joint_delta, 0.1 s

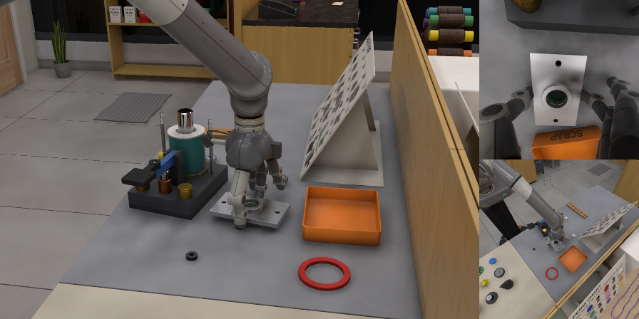R joints -5 58 13 79 -28 52 -66, 690 158 25, 0 2 -100, 26 97 2, 81, tips 0 -57 176, 30 95 176, 0 47 178, -30 108 171. Torso joints 853. Base. Camera 812 -893 625, -12 90 -42, 99 13 -2

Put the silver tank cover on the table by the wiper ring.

R500500500500500499501486t500524498i500499500m500464491r500501499 B500500500
